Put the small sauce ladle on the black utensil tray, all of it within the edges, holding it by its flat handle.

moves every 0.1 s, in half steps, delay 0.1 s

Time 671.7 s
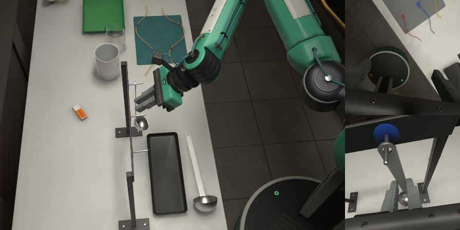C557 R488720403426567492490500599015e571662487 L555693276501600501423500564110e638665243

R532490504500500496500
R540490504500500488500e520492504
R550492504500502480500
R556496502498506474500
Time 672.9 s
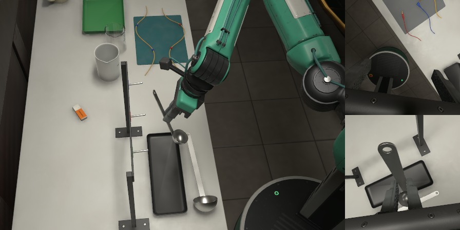C557 R509729399457590494519516597015e568660486 L555693276501600501423500564110e638665244

R514538480482526482500
R512536478482526482500e472524496
R510534478480526480500
R508534478480526482500
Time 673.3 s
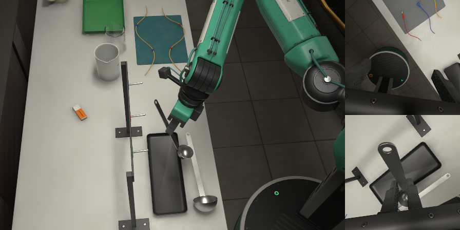C557 R511738394468594488540524588015e563664484 L555693276500600501423500564110e638665243

R506532480480526482500
R506532480480524482500
R504530480478524482500
R504530480478524480500
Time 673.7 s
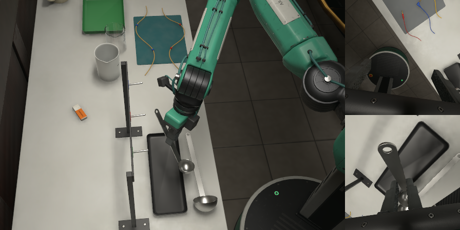C557 R512746390479596479560529575015e559667483 L555693276500600501423500564110e638665243

R502528482480524480500
R502526486480524480500
R500526486480524478500
R500524486480522478500
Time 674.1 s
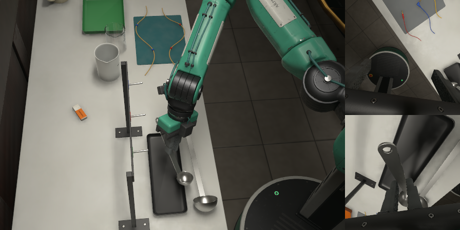C557 R512752386487594469574530560015e556669482 L555693276501600501423500564110e638665243

R498524488480522478500e488520496
R498524490480522478500
R498522490482520478500
R496518492484516482500
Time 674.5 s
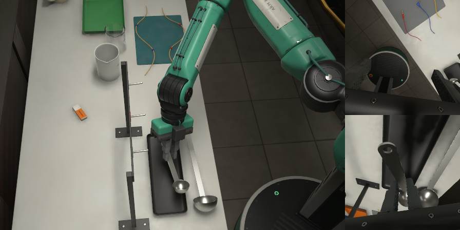C557 R512759383498589455589522540015e554672482 L555693276501600501423500564110e638665243

R496512494488512488500
R500506498494508492500
R502502500498504496500
hold
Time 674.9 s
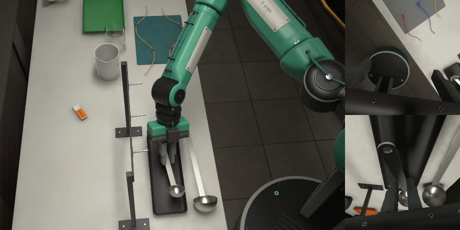C557 R510762382502585447594516530015e553674481 L555693276501600501423500564110e638665243

hold
hold
R502502500498502498500
R502508500494506494500
R500516500490512488500
